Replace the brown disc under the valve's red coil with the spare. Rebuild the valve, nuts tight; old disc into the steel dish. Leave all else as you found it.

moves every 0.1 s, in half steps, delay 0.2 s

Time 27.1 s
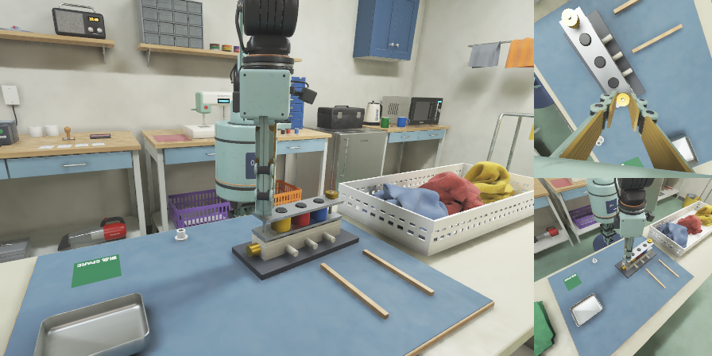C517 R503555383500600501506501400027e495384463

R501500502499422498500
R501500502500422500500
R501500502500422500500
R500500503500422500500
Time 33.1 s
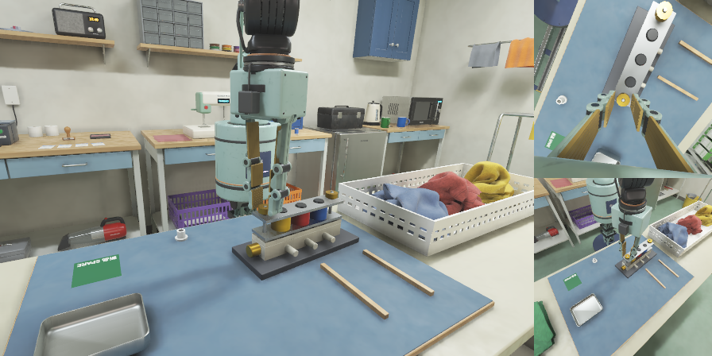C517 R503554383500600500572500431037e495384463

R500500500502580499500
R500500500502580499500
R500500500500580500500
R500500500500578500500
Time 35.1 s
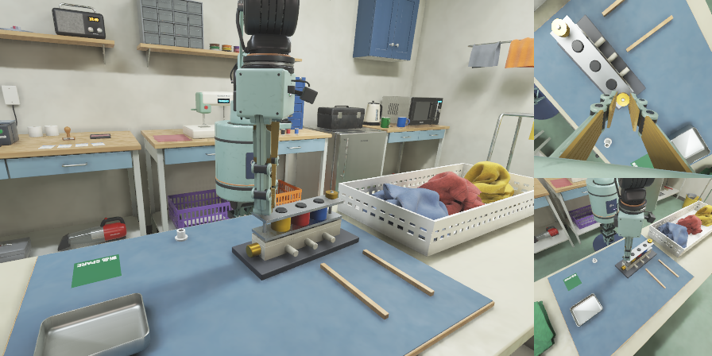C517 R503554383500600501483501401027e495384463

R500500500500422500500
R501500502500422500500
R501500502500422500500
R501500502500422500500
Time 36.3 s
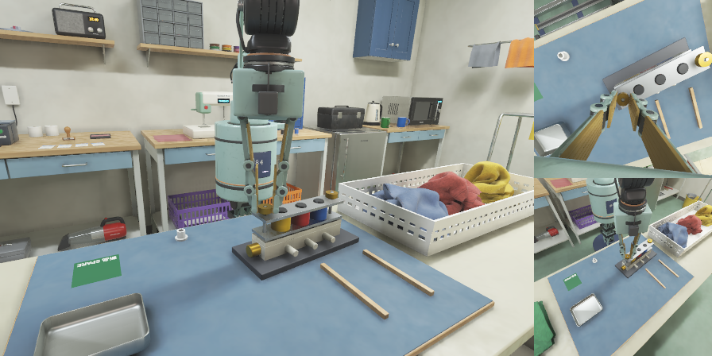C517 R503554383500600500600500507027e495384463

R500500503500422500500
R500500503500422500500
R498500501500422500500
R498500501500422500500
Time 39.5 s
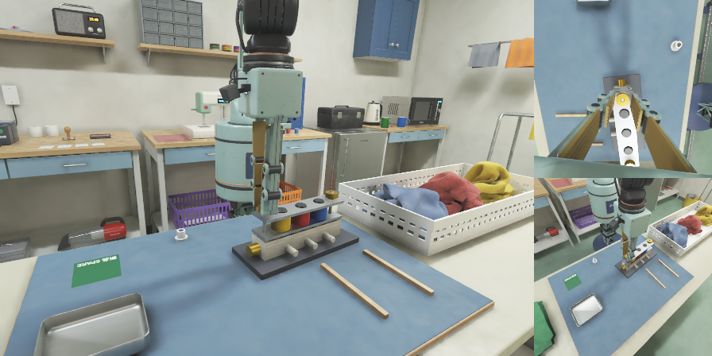C517 R503554383500600500480500598036e495384463

R500500500500580500500
R500500500500580500500
R500498500500580500500
R500500500502580499500
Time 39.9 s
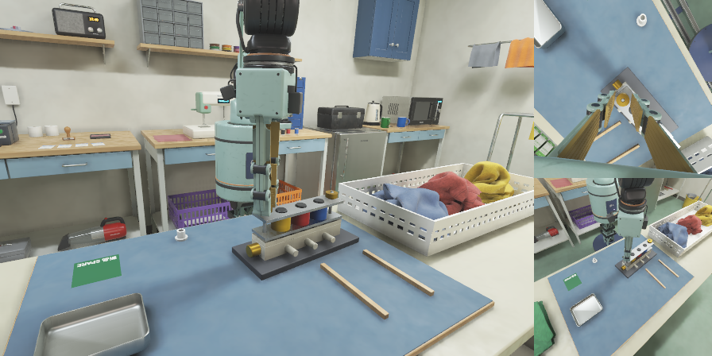C517 R503554383500600500533500594036e495384463

R500500500502580499500
R500500500501578502500
R500500500501578502500
R500500500500580500500
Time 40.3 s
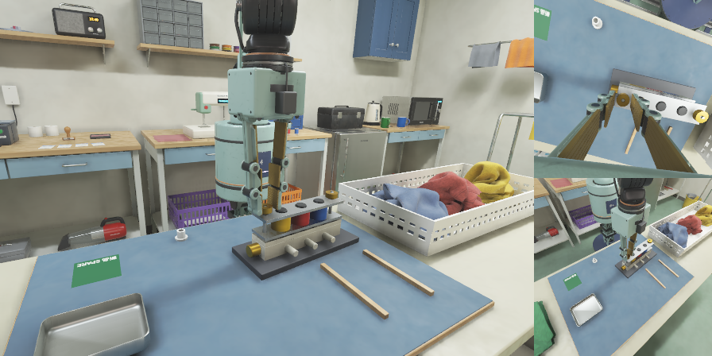C517 R503554383501600500582499558036e494384463

R500500500500580500500
R500500500500580500500
R500502500500580500500
R500500500500578500500
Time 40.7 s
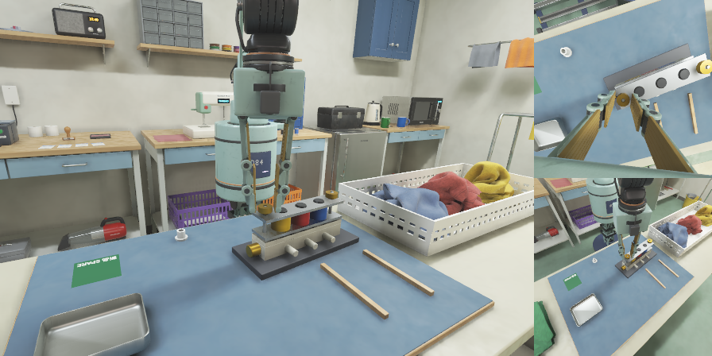C517 R503554383501600500600499500036e494384463

R500500500500578500500
R500500500500580500500
R500500500500580500500
R500500500502580499500
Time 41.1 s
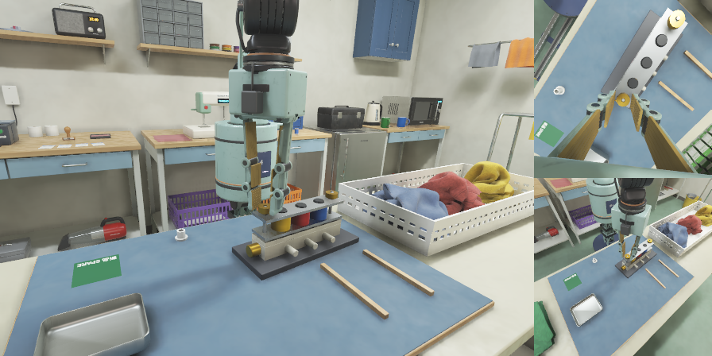C517 R503554383500600500582500442036e495384463

R500500500502580499500
R500500500501580502500
R501500502501578502500
R500500500500580500500
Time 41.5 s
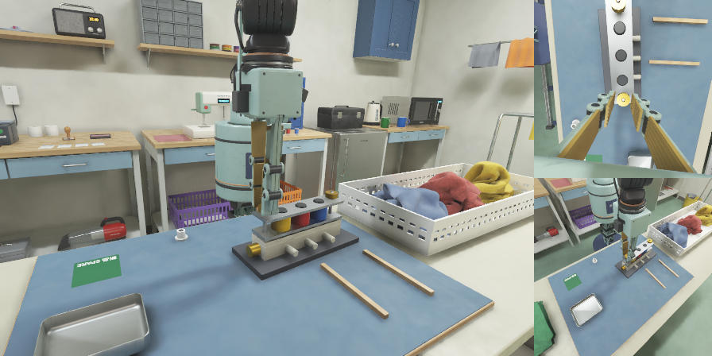C517 R503554383501600500533500406036e494384463

R500500500500580500500
R502500499500578500500
R502500499500580500500
R500500500500580500500
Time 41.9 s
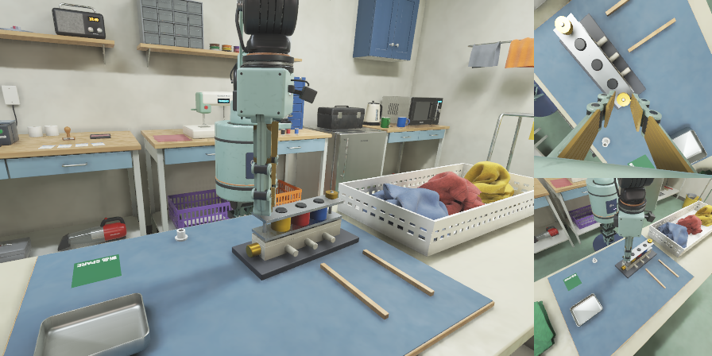C517 R503554383501600501472501404036e494384463

R500500500500576500488
R500500500500552500500
R498500501500522500500
R500500500500508500500
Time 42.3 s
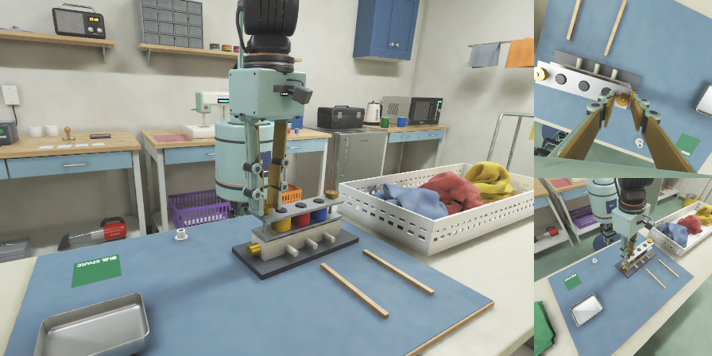C517 R503554383501600500424501435036e495384463

R500500500500502500500
R500500500500472500500
R500500500500438500500
R500500500500424500500
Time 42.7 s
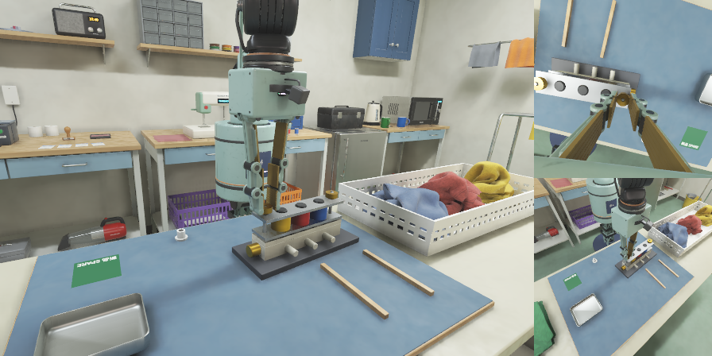C517 R503554383501600500426501433027e494384463

R500498500500422500500
R500498500500420500500
R500498500500420500500
R501498502500422500500
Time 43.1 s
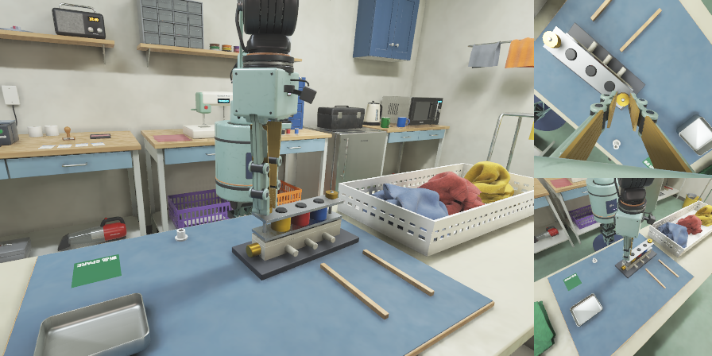C517 R503554383501600501476501403027e494384463

R501498502500422500500
R501498502499422498500
R501498502499422498500
R500498503500422500500
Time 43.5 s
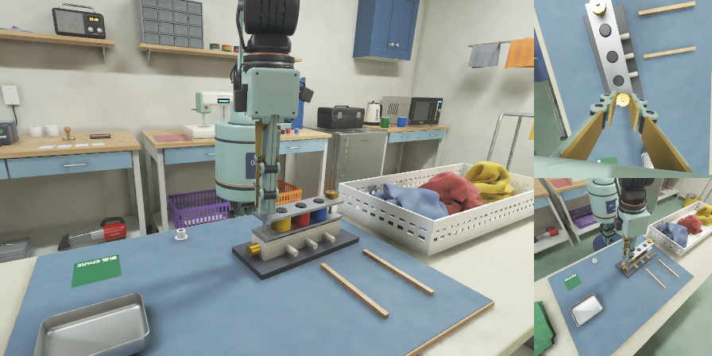C517 R503554383500600501529500404027e495384463

R501498502500422500500
R501498502500420500500
R500498503500420500500
R500498503500422500500
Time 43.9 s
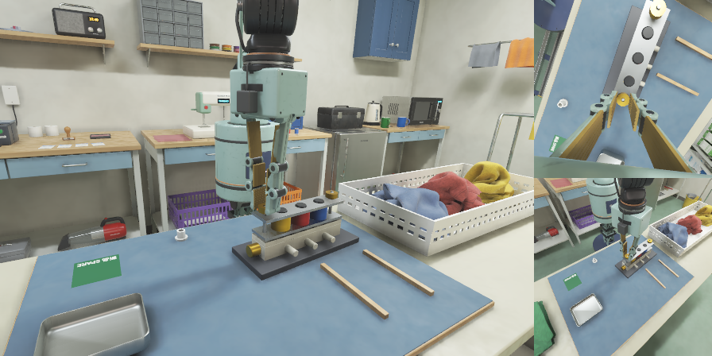C517 R503554383501600500578500437027e494384463

R500498503500422500500
R500498503500422500500
R500498503500422500500
R500498503500422500500
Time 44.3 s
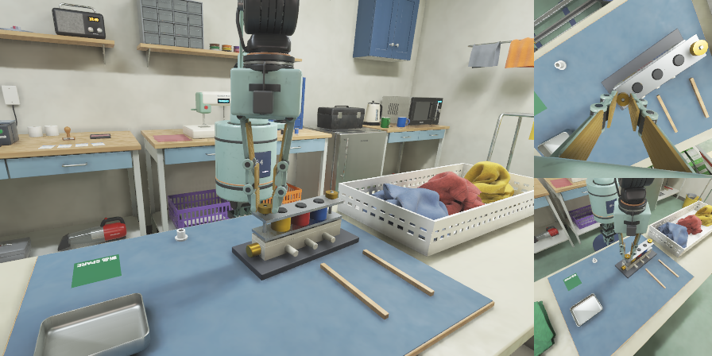C517 R503554383500600500600500494027e495384463

R500496503500420500500
R498498501500422500500
R498500501500422500500
R500500500500422500500
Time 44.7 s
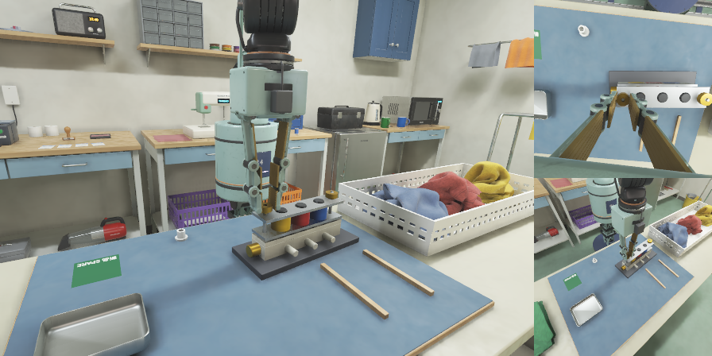C517 R503554383501600500585499552027e495383464

R500498500500422500500
R500498500500422500500
R498500501500422500500
R500500500500422500500
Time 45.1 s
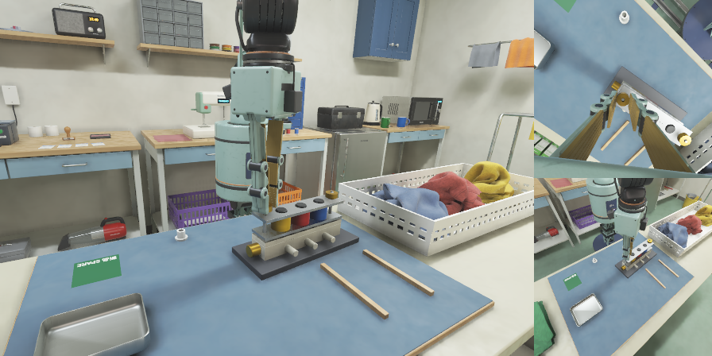C517 R503554383501600500541499591027e494383464

R500500500500420500500
R500498500498422501500
R500498500498422501500
R500498500500422500500
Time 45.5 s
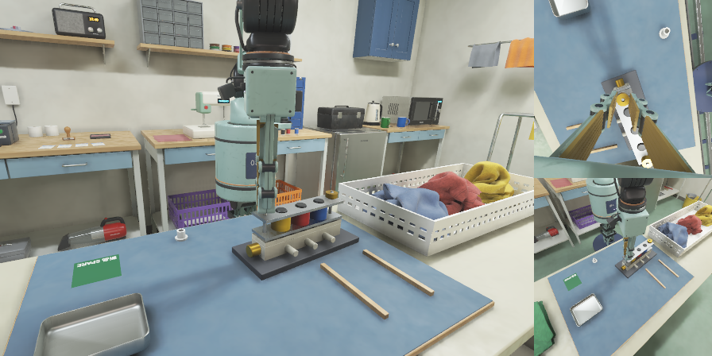C517 R503554383501600501481500598027e494384464

R500500500500422500500
R500500500500440500500
R500498500500472500500
hold
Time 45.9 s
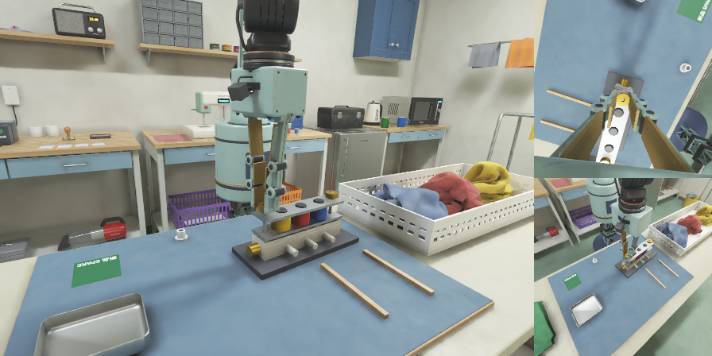C517 R503553383500600500430500571027e495383464

hold
hold
R500492500500512500500
R500482500500524500500
R500472500500534500500
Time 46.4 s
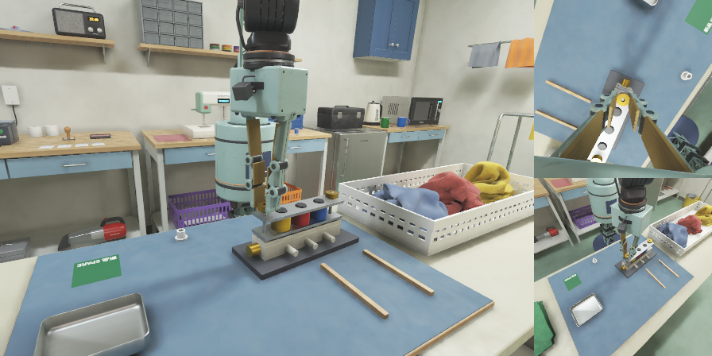C517 R503553383500600500425500566027e495383464

R500470500500540500500
R495474497500544500500
R486480493500548500500
R473490484502556499500
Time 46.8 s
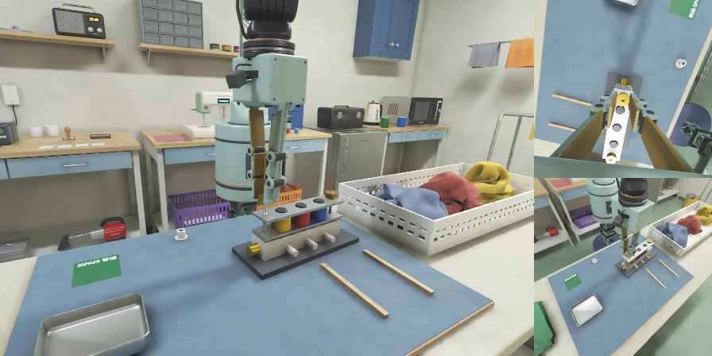C517 R503548383501600500443500582027e494380466

R459500477502566499500
R450506472503574500500
R448506471501578502500
R448506471498578501500
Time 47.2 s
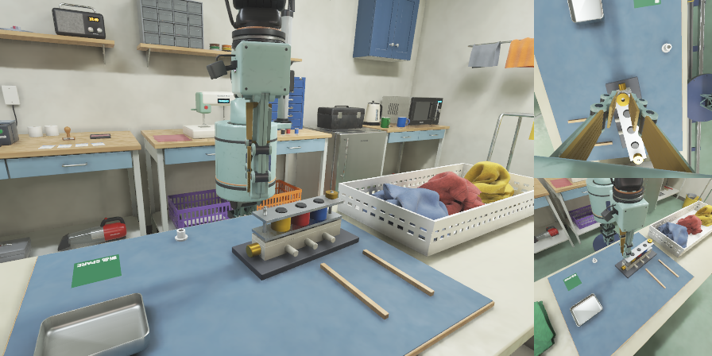C517 R496546379501600501491500600027e489382465

R448508471498578501500
R459516477498578501500
R472532482500578503500
R488546492500578503500
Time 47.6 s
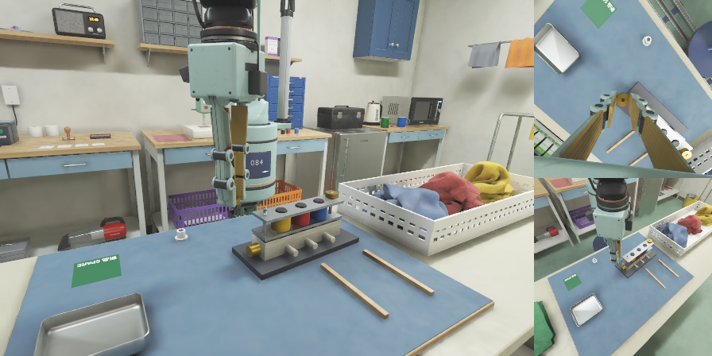C517 R486547373501600501542499591027e484385462

R497554497498578501500
R501558502498576501500
R500560500498576501500
R501560502498578501500
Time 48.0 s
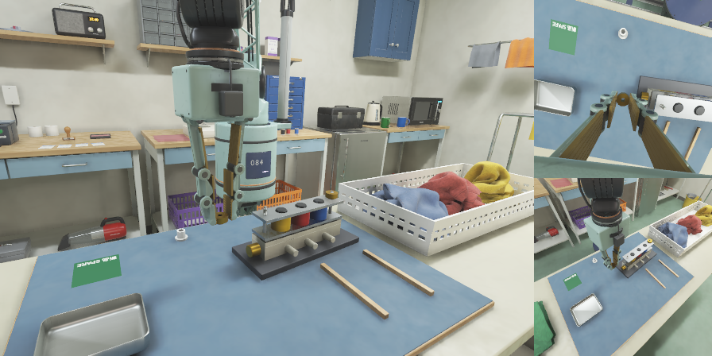C517 R482558371501600501590499544027e482393455

R501558502498578501500
R501552502500572500500
R500548500500564500500
R500538500498548501500
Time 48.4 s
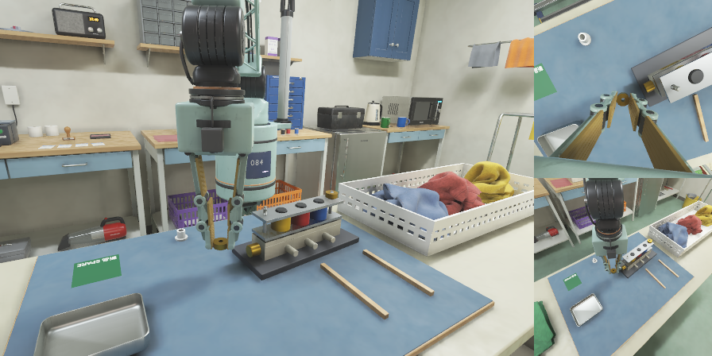C517 R482569371500600501600500493027e482398451

R500528500498530501500
R500520500499514498500
R500520500499504498518
hold
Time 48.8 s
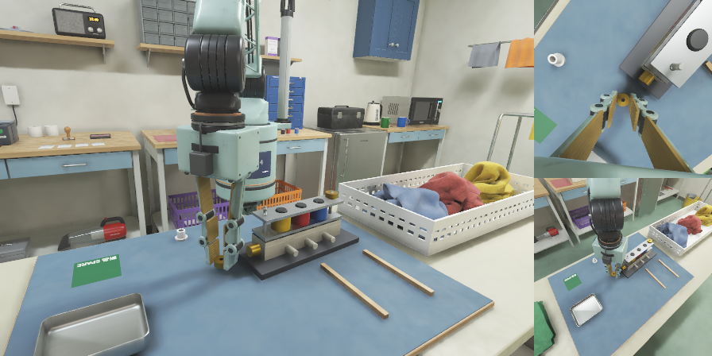C517 R482578371500600501590500456027e483404447

R500504500
hold
hold
hold
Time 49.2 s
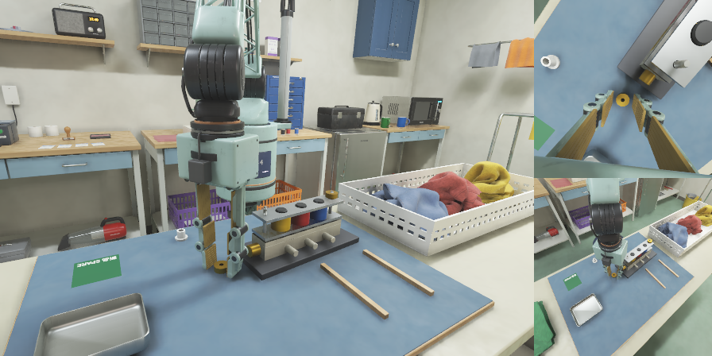C517 R482581371501600500589499455045e482405446

hold
R500484500500508500500
R500462500500520500500
R500432500500534500500
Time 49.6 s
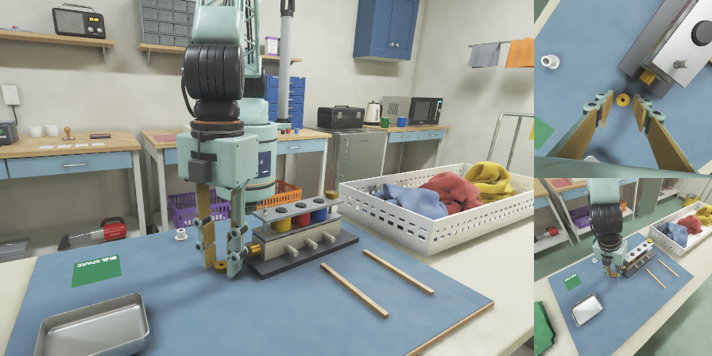C517 R482581371501600500589499454045e482405446

R500412500501546502500
R498398501503554500500
R502398499502556499500
R507418502502550499500
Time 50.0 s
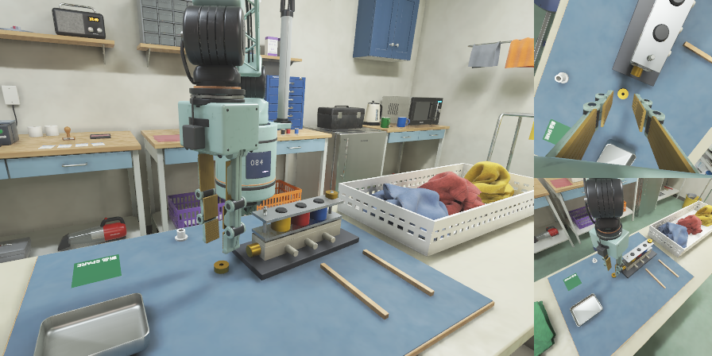C517 R482565371500600500572500430045e482397452

R516442510503542500500
R538470526503542500500
R562484539503544500500
R584492552503552500500
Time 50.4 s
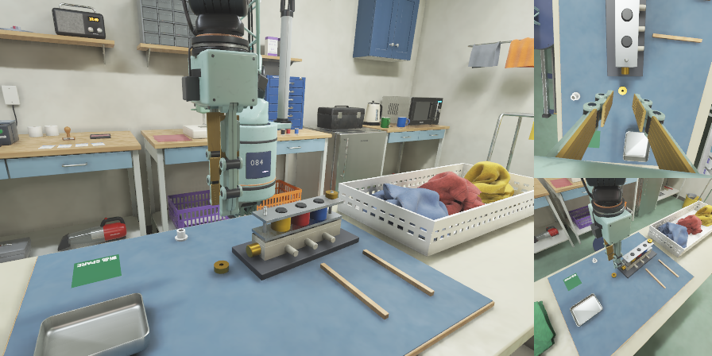C517 R485549373501600499542499409045e483386461

R593492560503560500500
R599490566503564500500
R600490564502564499500
R600490564502564499500
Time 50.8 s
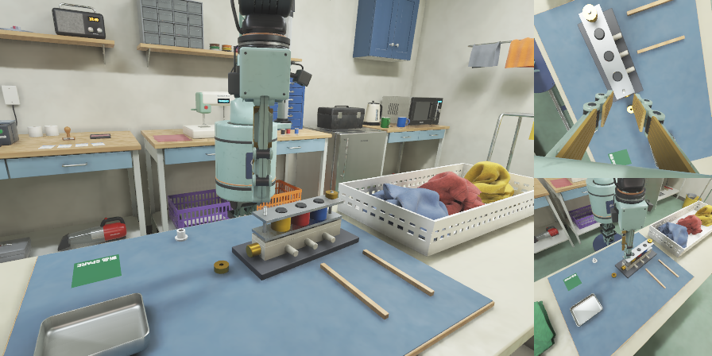C517 R503547385500600500500500400045e493380467

R600490564503564497500
R600490564503564497500
R592492561503560497500
R578496551503552497500
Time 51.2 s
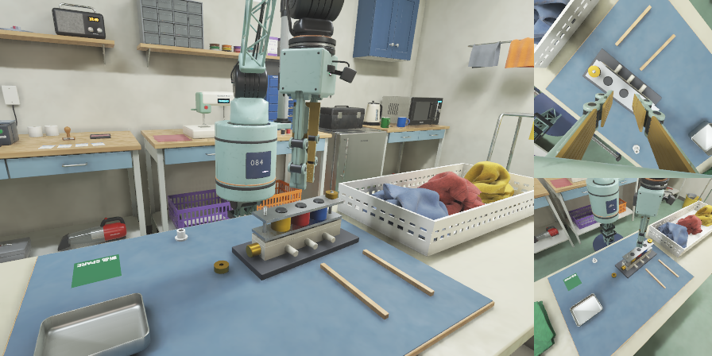C517 R525544399499600499452499412045e506373476

R559502539505542496500
R537512521505530496500
R516520510503522497500
R505518503
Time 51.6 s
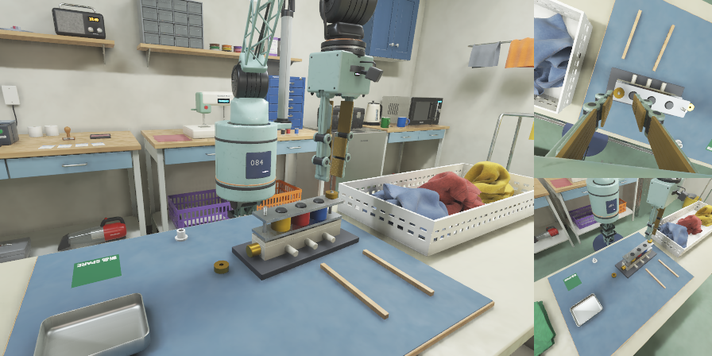C517 R541544410499600500422499437045e517370482

hold
R498500501500500497500
R499500498
hold
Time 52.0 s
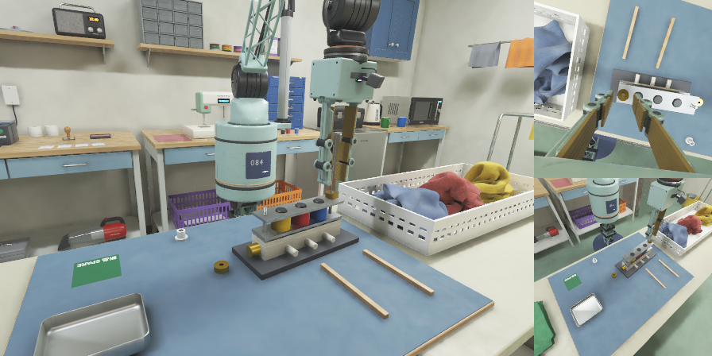C517 R542547410500600500419500441045e518372481

R500500500
hold
R500506500
R500516500
R500526500
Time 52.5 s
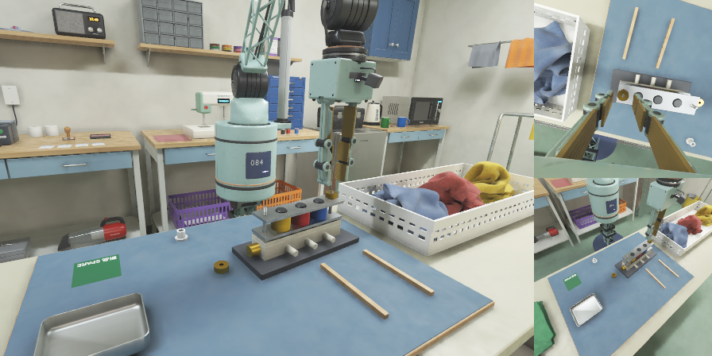C517 R542547410501600500419501441045e517371481

R500530500
R502528499
R502524499
R501516502
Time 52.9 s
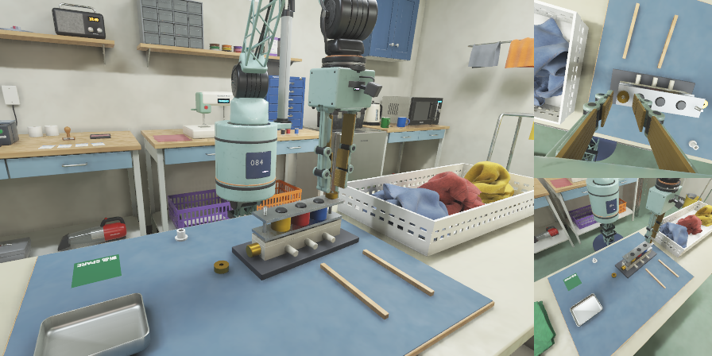C517 R542552410501600501419501441045e518374478

hold
R500500500
hold
R499500498500500500471
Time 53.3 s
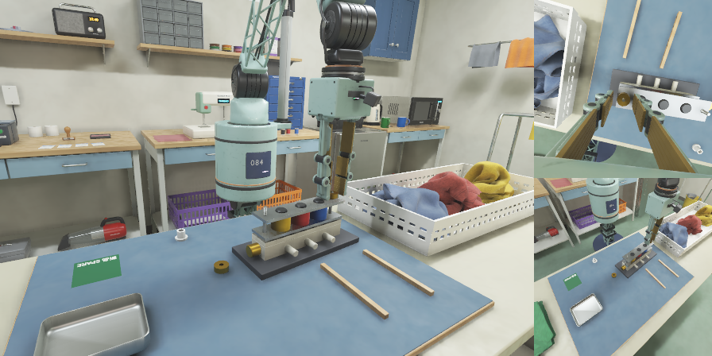C517 R542555410501600500419501441045e519376476

hold
R500500500
hold
hold
